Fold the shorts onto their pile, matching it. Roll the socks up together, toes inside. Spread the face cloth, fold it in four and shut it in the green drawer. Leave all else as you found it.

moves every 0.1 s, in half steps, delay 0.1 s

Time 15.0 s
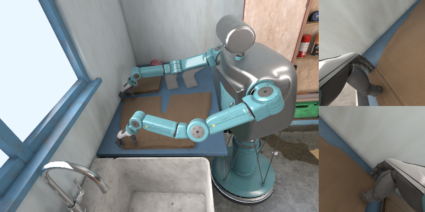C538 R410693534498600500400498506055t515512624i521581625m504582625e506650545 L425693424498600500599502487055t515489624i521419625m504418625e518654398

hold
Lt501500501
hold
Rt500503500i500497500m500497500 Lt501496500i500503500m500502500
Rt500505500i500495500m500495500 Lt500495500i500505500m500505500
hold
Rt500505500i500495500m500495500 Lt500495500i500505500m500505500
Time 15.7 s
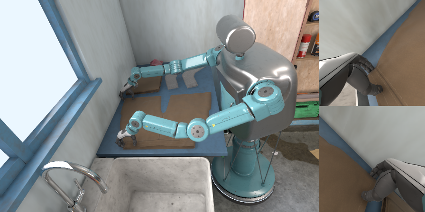C538 R410693534498600500400498506050t515513624i521578625m504578625e506650544 L425693424498600500599502487050t515487624i521422625m504421625e518653398

Rt501505500i500495500m500495500 Li500505500m500505500
Ri500495500m500495500 Lt501495500i500505500m500505500
Rt500505500i500495500m500495500 Li500505500m500505500
Ri500495500m500495500 Lt500495500i500505500m500505500
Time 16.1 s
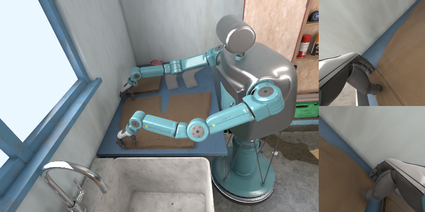C538 R410693534498600500400498506042t515516624i521572625m504573625e506650544 L425693424498600500599502487043t515485625i521427625m504427625e518654398

Rt500505500i500495500m500495500 Lt500495500i500505500m500505500
Rt500505500i500495500m500495500 Lt500494500i500505500m500505500
Rt500505500i500495500m500495500 Li500505500m500505500
Rt500506500i500495500m500495500 Lt500494500i500505500m500505500
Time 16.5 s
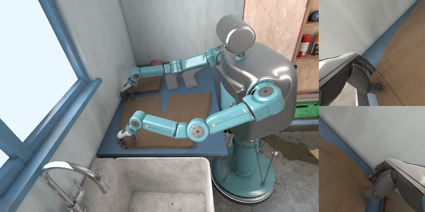C538 R410693534498600500400498506033t515518624i521567625m504567625e506650544 L425693424498600500599502487035t515483625i521433626m504433625e518654398

Rt500506500i500495500m500495500 Lt500493500i500506500m500505500
Rt500506500i500495500m500495500 Li500506500m500505500
Rt500507500i500495500m500495500 Lt500492500i500506500m500505500
Rt500507500i500494500m500495500 Lt500492500i500506500m500505500
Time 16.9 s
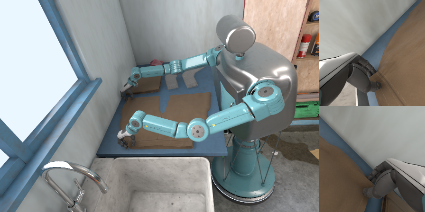C538 R410693534498600500400498506024t515522625i521561626m504561625e506650544 L425693424498600500599502487025t515478625i521439626m504438625e518654398

Rt500507500i500494500m500495500 Lt500492499i500507499m500505500
Rt500508500i500494500m500495500 L498508498t500491499i500507499m500505500
R498508502t500508500i500494500m500495500 Lt500492499i500507499m500505500
Rt500509499i500493499m500495500 Lm500505500
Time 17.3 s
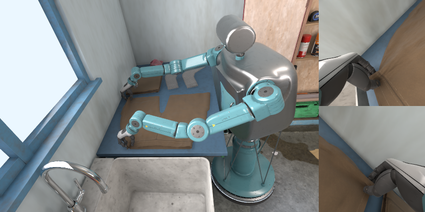C538 R410693534498600500400498506013t516527625i521555626m504555625e506650544 L425693424498600500599502487012t516472625i521445626m504444625e518654398

R498508502500500500500t499504499i500493498m500495500 Lt499493500i500505500m500505500
Ri500493498m500494500 Lt499498500i500505499m500506500
Rm500494499 Li500506498m500506499
Rt501519495i499491496m500496497 Lt500487497i499507498m500504498
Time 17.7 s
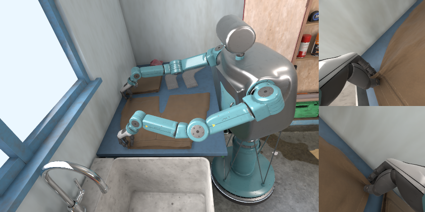C538 R410693534498600500400498506006t516529625i522550625m504550626e506650544 L425693424498600500599502487006t515470626i522449626m504449626e518654398

Rt502534487i497482491m501492494 Lt502472490i498515493m500508495
Rt504544479i496476486m501489492 Lt504459481i497523488m501511492
Rt504540479 Lt505456478i497526485m501513492
hold
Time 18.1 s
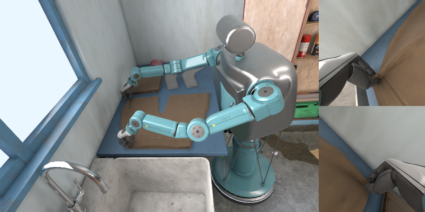C538 R410693534498600500400498506000t517534625i522548625m505548624e506650544 L425693424498600500599502487002t515468625i519451625m503451625e518654398

Rt504540479i496474486m501489494
Lm501514493
Ri496474485m501489494 Lm500514492
Rt504541479i496474485m501488494
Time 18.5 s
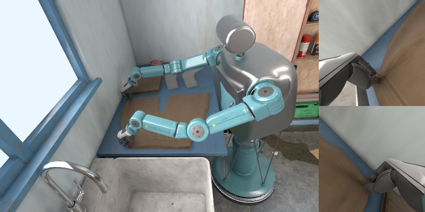C538 R410693534498600500400498506000t517534625i521548625m504547624e506650544 L425693424498600500599502487002t516468625i521451625m504450625e518654398

Lt505457478i496526486
hold
hold
Lt505455478i496526485m502515492
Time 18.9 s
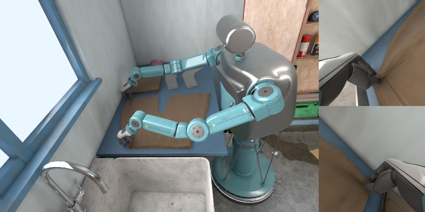C538 R410693534498600500400498506000t517534625i521548625m505547625e506650544 L425692424498600500599502487002t516469625i521452625m503451625e518654398

L500508498
hold
hold
Lt505454477
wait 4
R500506502
hold
hold
Rm500487492
hold
hold
R500494500 L502500498500500500500
R502482500500500500500 L504490496
R504470500500500502500 L506482496500500502500
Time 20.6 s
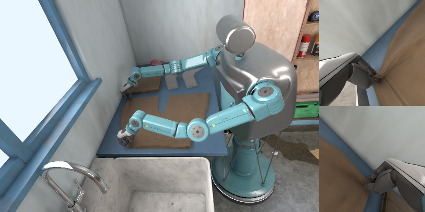C538 R410692534498600500400498506000t517534625i521548625m504547625e506650545 L425692424498600500599502487001t516468625i521452625m503452626e518654398

R506466500 L508476498
R506464500500500504500 L508476498500500504500
R506464500500500506500 L508476498500500504500
R512464498500502508500 L510476498500500506500
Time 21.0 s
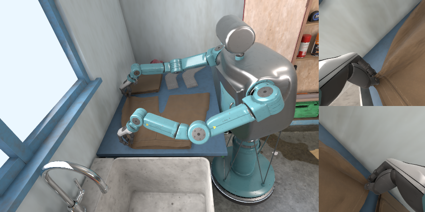C538 R411685534496600500400496506000t517535625i521548625m504547625e507649548 L427688423496600501599504487001t516468625i521452625m503452626e519655395

R514462498500502508500 L512476498500500506500
R516464498502500508500 L512476496502500506500
R516466498502500508500 L512478498502500506500
R518468498500500508500 L512482498500500506500
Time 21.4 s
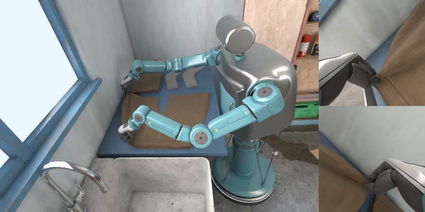C538 R413677534490599501401490507000t517535625i521548625m504547625e509650553 L429682423491600501599509487001t516468625i521452625m503452626e520658392

R518468498500502508500e513496526 L512482500500500506500
R518472498500502506500 L510482498502500506500
R516476498500500506500 L510488498
R510488498 L506494498500500502500
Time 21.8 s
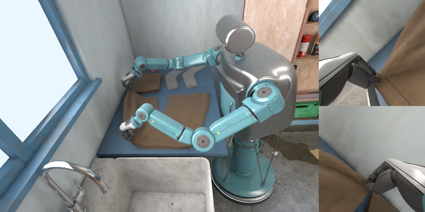C538 R417670533484599502402484508000t517535625i521548625m504547625e512650558 L431678423487599502598513487001t516468625i521452625m503452626e522660389

hold
R500500500
hold
hold
R510490500500498502500 L504496500500500502500
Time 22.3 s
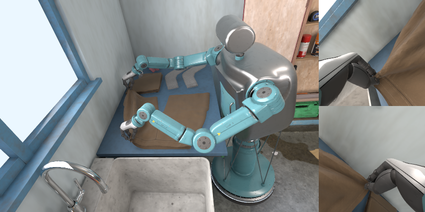C538 R418669533483598502402483508000t517535625i521548625m504547625e513650559 L432677422486599502598514487001t516468625i521452625m503452626e522661388

R522478498500498506500 L510492500500498506500
R530472497500498508500 L514490498500496508500
R534470495500496508500 L516490498500496508500
R536470497500494506500 L516490498500494508500e510508480
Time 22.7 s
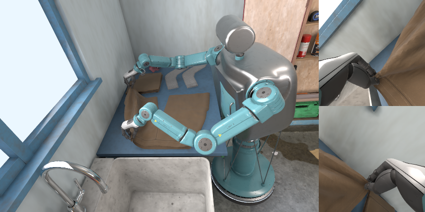C538 R422665532479598501402479506000t517535625i521548625m504547625e515650562 L433676422482598502598518489001t516468625i521452625m503452626e524662387

R538466497500494508500 L516490498502494508500e510506476
R538464495500496508500 L518490498502496508500e510508480
R540466495500496508500 L518490498500496508500
R538464495500496510500 L516488498500494508500
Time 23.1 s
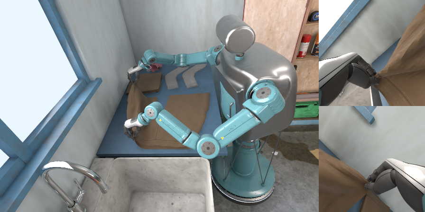C538 R430658531473596501404473503000t517535625i521548625m504547625e520650568 L437674422476597502597524493001t515468625i521452625m503452626e526665382

R538464495500496508500t504541479 L516488500500494508500
R536466495500494508500 L516490498500494508500
R534468497498494508500 L516490498500496508500
R530472497498496506500 L514490498500496508500
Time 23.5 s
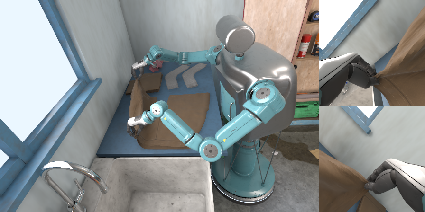C538 R438650530466594500406466500000t517535625i522549625m504547625e524649573 L440671422470595501595530497001t515468625i521452625m503452626e528667380

R526476497500498506500t504541478 L510492498500496506500
R516486498 L506496498
hold
hold
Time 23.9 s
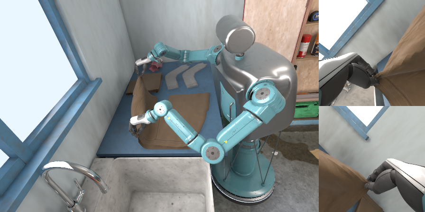C538 R443645530462593499407462498000t517535625i522549625m504547625e526648576 L442669421466594500594534499001t515468625i521452625m503451626e530669379

hold
L500500500
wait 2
B498502498
B492508494
B485517487
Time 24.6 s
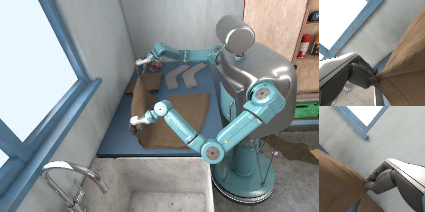C538 R443645530463593499407463498000t517535625i522549625m504547625e527648576 L442670421466594500594534499001t515468625i521452625m503451626e530669379

B477527480
B470535474
B465541469
B462545466
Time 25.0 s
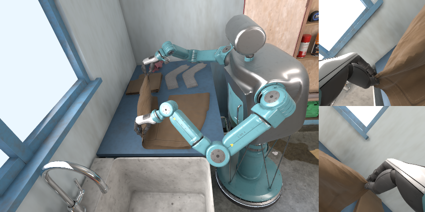C538 R458645529463593501407463503000t517535625i522549625m504547625e544648571 L451670421466594502594534493001t515468625i521452625m503451626e535669374

B460546465
B460546465
B462544467
B466540470
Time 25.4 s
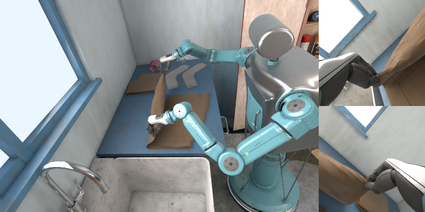C538 R485645526463593505408462513000t517535625i522549625m504547625e575648558 L467669419467594506593534483001t516468625i521452625m503452626e546669363

B472534475
B478526480
B486516487
B494507494
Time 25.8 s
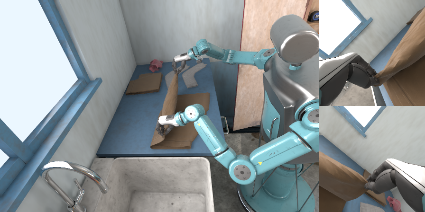C538 R506645521463593508410462521000t517536625i522549625m504547625e598648546 L478669416467594508591534476001t516468625i521452625m503452626e552669354

hold
hold
hold
hold
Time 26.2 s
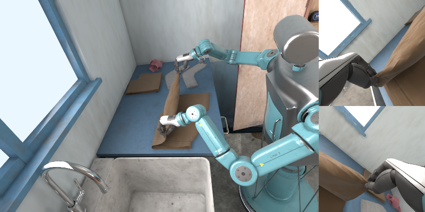C538 R507645521464593509410463522000t517536625i522549625m504547625e600648545 L479670416467594509591534475001t516468625i521452625m503452626e553669353

hold
hold
hold
hold
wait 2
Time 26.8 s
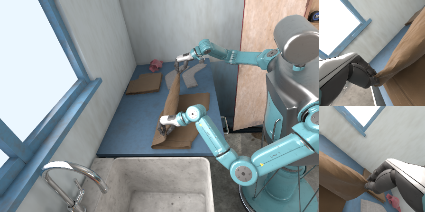C538 R508645521464593509410463522000t517536625i522549625m504547625e600648545 L479669416467594509591534475001t516468625i521452625m503452626e553669353

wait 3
R514510498501498502500 L506504498501498502500
R528522496501496504500 L512508499501498504500
R537530498501494504500 L516512499502498506500
R539532497501494504500 L516512499502496508500
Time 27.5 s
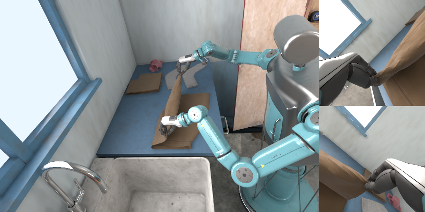C538 R511648520462592509410461520000t517536625i522549625m504547625e604649546 L481671416465593509590536476001t516468625i521452625m503452626e554670353

R541534497499494504500 L518514497502496508500
R541536497500494506500 L518514497502496506500
R541536497502492506500 L518516497500496506500
R541538497501492504500 L518516499500494508500
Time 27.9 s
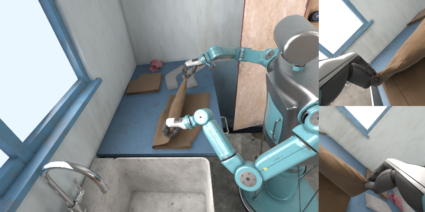C538 R520656520457590507411457515000t517536625i522549625m504547625e618648551 L485673415460591509589541480001t516468625i521452625m503451626e557675351

R538540495501492504500 L516516499502494508500
R536540496500492506500 L516518498502496508500
R532542497500494506500 L516518498502496508500
R530542496501494504500 L516518498502496506500
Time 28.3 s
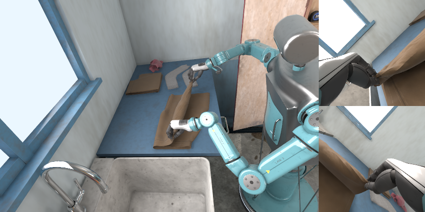C538 R528664519453588505412453510000t517536625i522549625m504547625e632639554 L488677415455589509587546483001t516468625i521452625m503451626e561679350

R528540496501494504500 L514518498501496504500
R529540498 L512518497499498504500
R526540497499496502500 L514518498499498504500
R524540497499496502500 L512518499501498504500
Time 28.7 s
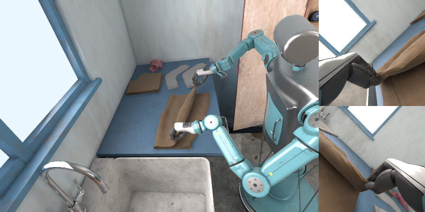C538 R534673518451587504413451507000t517536625i522549625m504547625e637627555 L491681415451587508586549485001t516468625i521452625m503451626e565683348

R522536498499496504500 L510518499501498502500
R520534498501496504500 L510518497501496502500
R516534499 L510518497501496504500
R515532500501498502500 L508516500
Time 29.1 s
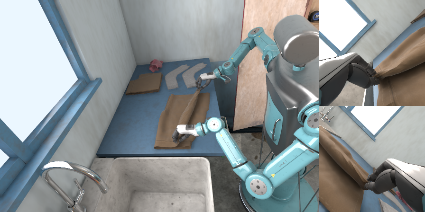C538 R538681517449586502414449504000t517536625i522549625m504547625e638623555 L493685414449586507585551488001t516468625i521452625m503451626e569686348

R510528499 L506514500499498502500
R508524500501498502500 L506510498499498502500
R504514501 L504508499
hold
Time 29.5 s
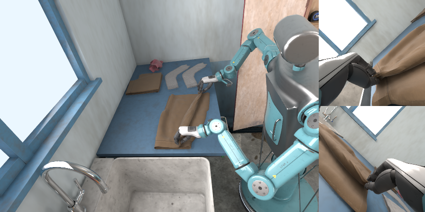C538 R540687517447585502415447503000t517536625i522549625m504547625e638626555 L495688414448585507584553489001t515468625i521452625m503451626e571687347

R500500500
hold
Rt504540480m501488493 Lt505456478i496526485
Rt502527488i498484492m500497497 Lt503468486i498515492m502505495
Rt499502498i499507500m500514501 Lt500494497i500492500m500486501
R502500501500498500500t498483500i500523500m500525501 L500498500t499513499i500478501m500472501
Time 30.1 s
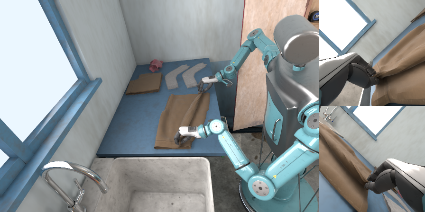C538 R540687517447585502415447503000t516536624i521550626m504548625e638626555 L495688414448585507584553488002t515467625i521451625m504450626e571688347

Rt499479500i501523500m501524500 L502498499t500517500i500474500m500476500
Rt499479501i501523499m500518500 Lt500520500i500475499m501483499
Rt500491500i500510500 Lt500509500i500489499m501495498
R502500499t500499500i500503500m500503500 Lt500502500i500498500m500500499
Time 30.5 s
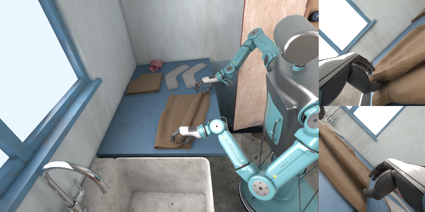C538 R541687517447585501415447502042t515518624i521575625m504574625e639625555 L495688414448585507584553489044t515482624i521423625m504424626e571688347

Ri500499500 L502498499t500498500
Ri500498500 Li500502500m500501500
R502500499500498500500i500499500
Li500501500
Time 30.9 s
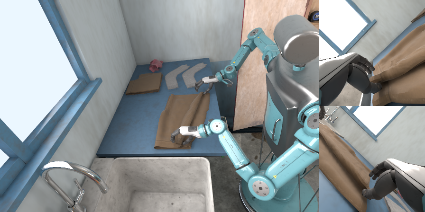C538 R541687517447585501415447502042t515518624i521576625m504575625e639625555 L495687414448585507584553489042t515482624i521424625m504425625e571688347

L502500499
R500498500
L502498501
R502500499
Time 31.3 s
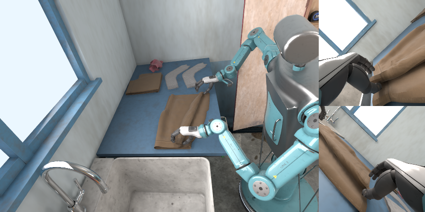C538 R541687517447585501415447501042t515518624i521575625m504575625e639624555 L495687414448585507584553489042t515482624i521425625m504425625e572688347

hold
hold
hold
R514500498500496500500 L512500499e502500491
R530498498499490498500 L526500497501500498500
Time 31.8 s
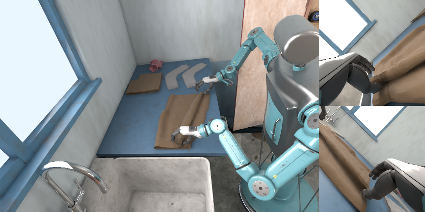C538 R542687517447585501415447501042t515518624i521575625m504575625e639624555 L496687414448585507584553489042t515482624i521425625m504425625e572688347

R538498495499488496500 L534498494
R538498495501488496500 L536498494499500496500
R536500496501488496500 L536498494499500496500
R534498496501486496500 L534498494499500496500
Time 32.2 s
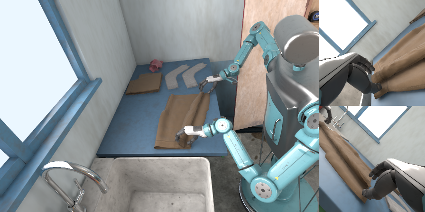C538 R549686516449586497414449494042t515518624i521575625m504575625e641614553 L502687413449586507585551489042t515482624i521425625m504425625e574689345

R529496498499486496500 L532496495498500494500
R523496500501486496500 L530496498498500494500
R513496502500486494500 L529494498500500494500
R507492504500488492500 L524490495500500492500
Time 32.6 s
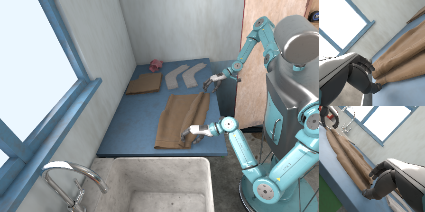C538 R555686515452587492414451485042t515518624i521575625m504575625e645608551 L509686412452588506587548488042t515482624i521425625m504425625e576690345

R503478512501492489500 L519476493497500490500e485490504
R501464518503496489500 L516462491497500490500e474484512
R499452525503498489500 L513452488499500488500e470482517
R498444530503498489500 L510446485499500488500e464478521
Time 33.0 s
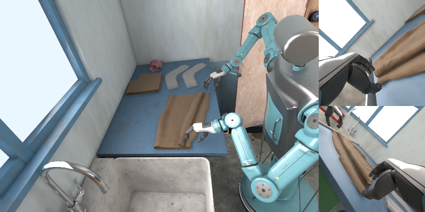C538 R557681517459591490412458479042t515518624i521575625m504575625e648601548 L514681411458590506590543488042t515482624i521425625m504425625e573689346

R499444532504498491500 L507444488499500490500e463474523
R498450530502498491500 L505450488497500490500
R497470520501498496500 L502468493498500494500
R500490506
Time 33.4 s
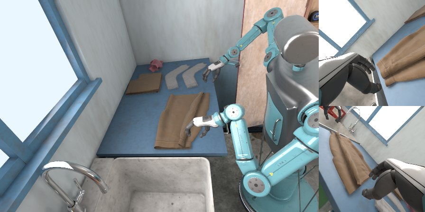C538 R557670524466594492409465477042t515518624i521575625m504575625e655597544 L516670408465594505593535487042t515482624i521425625m504425625e566684351

hold
hold
hold
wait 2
R498502501 L498500501
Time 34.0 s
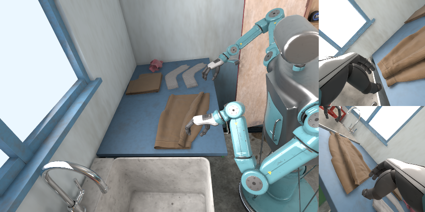C538 R557669525467594492409466477042t515518624i521575625m504575625e657598544 L516669408466594505593534487042t515482624i521425625m504425625e565683351

hold
hold
hold
B502500500
B510499501
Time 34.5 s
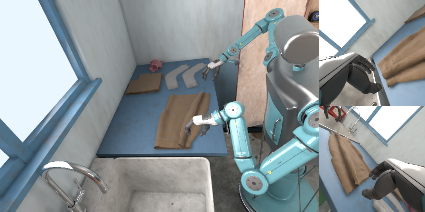C538 R556669525467594492409466477042t515518624i521575625m504575625e656598545 L516669408466594505593534487042t515482624i521425625m504425625e565683351

B525498501
B538497502
B544496502
L498502499 B541497502
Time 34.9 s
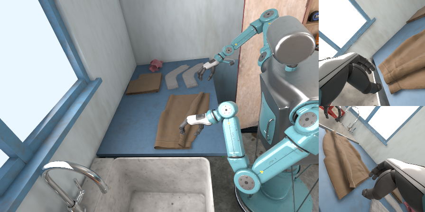C538 R547669527467594492409465476042t515518624i521575625m504575625e646598547 L507668409466594505593535488042t515482624i521425625m504425625e556683353

R502498499 B528498501
B511499500
hold
hold
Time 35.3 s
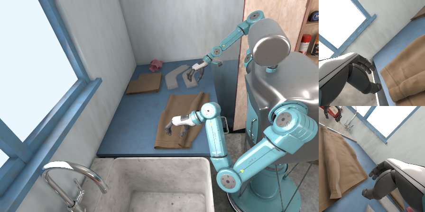C538 R533669529467594491409466476042t515518624i521575625m504575625e633598550 L493669412466594504593534488042t515482624i521425625m504425625e543683356

hold
hold
hold
Rt500499500m500501500 L501500502500502500500t500501500i500499500m500499500
